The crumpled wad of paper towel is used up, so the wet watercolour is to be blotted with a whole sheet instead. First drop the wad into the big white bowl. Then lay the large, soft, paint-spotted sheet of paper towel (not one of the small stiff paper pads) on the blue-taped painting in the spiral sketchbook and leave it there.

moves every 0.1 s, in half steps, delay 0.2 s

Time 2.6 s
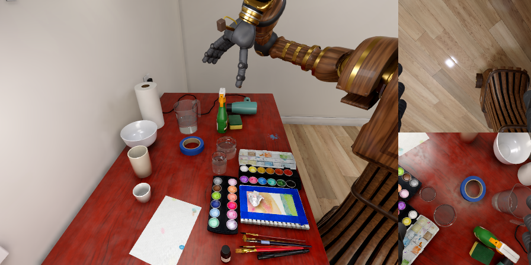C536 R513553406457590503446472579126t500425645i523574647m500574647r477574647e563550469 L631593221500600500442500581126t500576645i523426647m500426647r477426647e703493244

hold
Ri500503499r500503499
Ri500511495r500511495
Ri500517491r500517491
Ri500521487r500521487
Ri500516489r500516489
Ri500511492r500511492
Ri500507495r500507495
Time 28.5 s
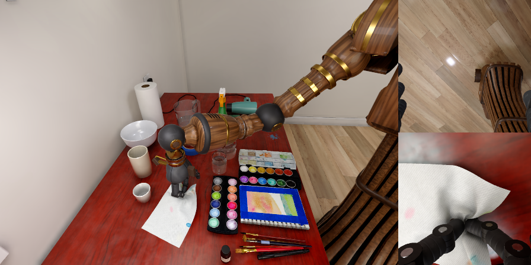C536 R474640358502600499538500592000t500491645i523581644m500508647r477581644e551591392 L631563221500600500442500581126t500576645i523426647m500426647r477426647e703463245

R500458500e499458498 L498456501e500458500
R500460500i500498500r500498500e499458498 L500458500e500460500
R500458500e499458498 L500458500e500460500
R500460500e499458498 L500462500e499460498
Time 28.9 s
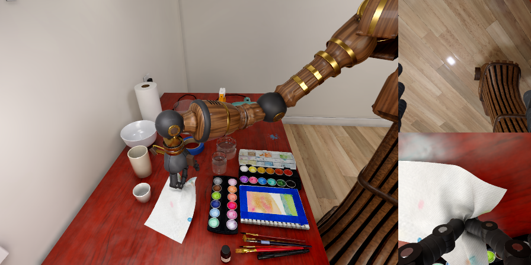C536 R474629358502600499539500592000t500491645i523579645m500508647r477579645e550581393 L631552221500600500442500581126t500576645i523426647m500426647r477426647e703453245

R500460500e500458500 L500462500e499460498
R500460500e500460500 L501458502e500460500
R500458500e500460500 L501458502e501460502
R501460502e500460500 L502462499e499462498
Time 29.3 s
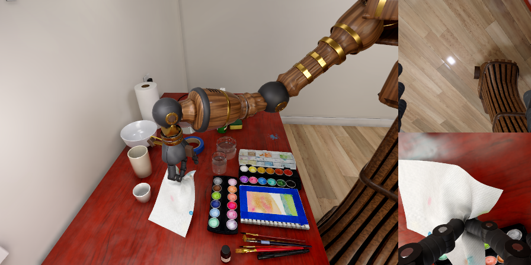C536 R474620358502600499539500592000t500491645i523577645m500508647r477577645e550572392 L631543221500600500442500581126t500576645i523426647m500426647r477426647e703444245

R501458502e500460500 L502460499e499460498
R502460499e500460500 L500460500e500460500
R502462499e500460500 L500460500e500460500
R500462500e500460500 L501460502e500460500
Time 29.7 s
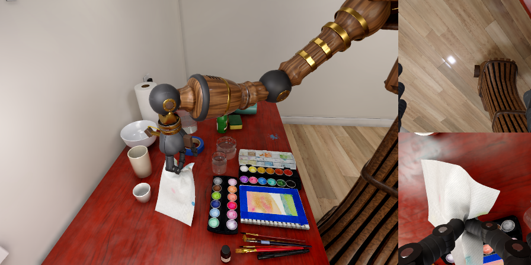C536 R474611358502600499539500592000t500491645i523577645m500508647r477577645e550563393 L632534221500600500442500581126t500576645i523426647m500426647r477426647e703435245

R500460500e500460500 L501460502e500460500
R500460500e500460500 L500462500e499460498
R501468502e502460499 L500468500e498464494
R501480502e502470499 L500480500e498474494
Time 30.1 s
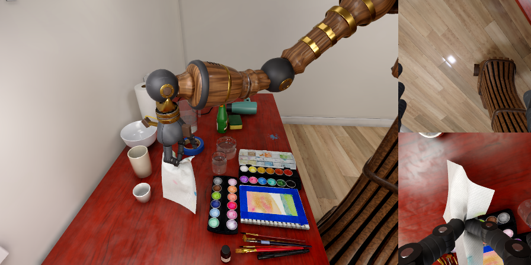C536 R474602358502600499539500592000t500491645i523577645m500508647r477577645e550554392 L631525221500600500442500581126t500576645i523426647m500426647r477426647e703426245

L502492499
hold
hold
R500496500
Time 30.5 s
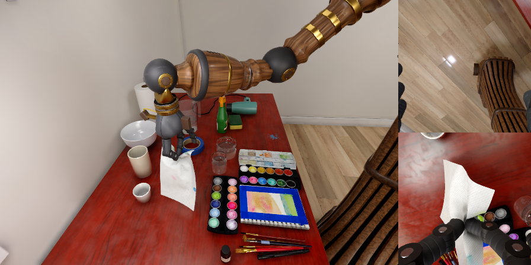C536 R474598358502600499539500592000t500491645i523577645m500508647r477577645e551548392 L632521221500600500442500581126t500576645i523426647m500426647r477426647e703421244

L501498502
hold
hold
hold
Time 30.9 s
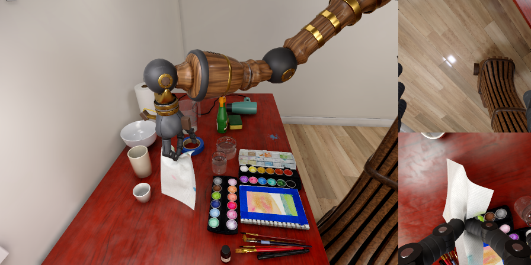C536 R474598358502600499539500592000t500491645i523577645m500508647r477577645e551548392 L631521221500600500442500581126t500576645i523426647m500426647r477426647e703421244

hold
hold
hold
hold
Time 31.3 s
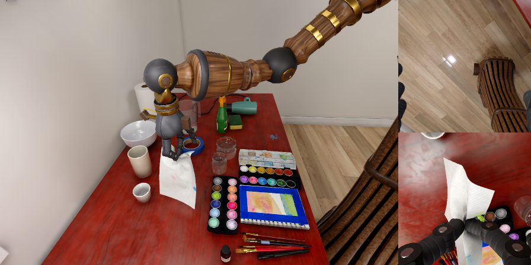C536 R474598358502600499539500592000t500491645i523577645m500508647r477577645e551548392 L631521221500600500442500581126t500576645i523426647m500426647r477426647e703421244

hold
hold
hold
hold
